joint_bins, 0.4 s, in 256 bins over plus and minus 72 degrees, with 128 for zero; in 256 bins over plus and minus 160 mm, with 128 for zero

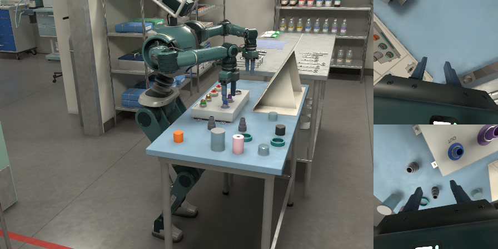R joints 102 60 -96 117 -83 91 -111, 401 -249 145, 0 0 -100, 22 98 0, 69. L joints 91 77 -89 124 -89 91 -88, 360 318 114, 0 -1 -100, -71 71 -1, 43. Torso joints 378. Base. Camera 886 -1916 728, -36 85 -38, 93 38 -3

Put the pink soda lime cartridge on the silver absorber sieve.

124 138 129 101 124 129 114 160 128 128 128 128 128 128 128 100 128 128 128 128
